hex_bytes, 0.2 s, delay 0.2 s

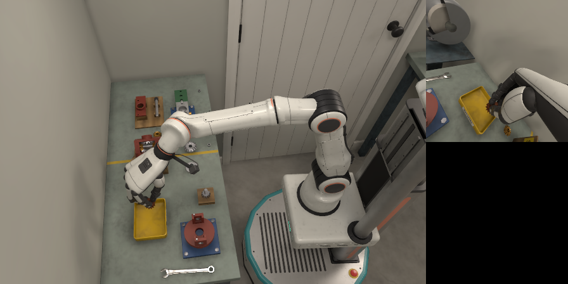R -212 1032 514, -5 100 -4, -84 -7 -54, 0, tips 22 52 176, 34 72 178, 9 74 178, -14 62 80, -31 59 72. Base. Camera 1147, 0 81 59, 100 0 0

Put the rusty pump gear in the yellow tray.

82F82582B8018037E7FFF800800800800800800800800800800800800800800800800800800
